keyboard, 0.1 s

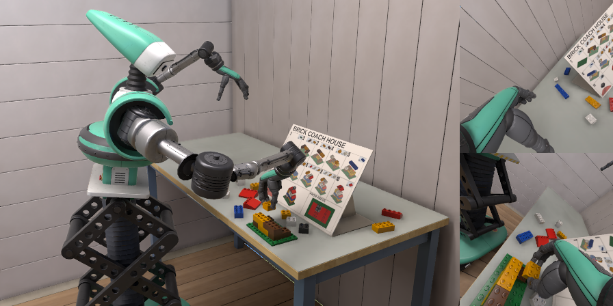R 122 585 1327, -1 100 0, -45 0 89, 26, tips 15 25 124, 24 65 125, 6 66 125, -10 43 56, -22 42 51. L 7 314 1802, 0 100 0, -97 0 -23, 96, tips 15 12 123, 21 -106 124, 4 -106 125, -13 -107 122, -28 -104 102. Base. Camera 1426, 0 30 96, 100 1 0

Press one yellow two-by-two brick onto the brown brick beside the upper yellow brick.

R> f5 k1 x15
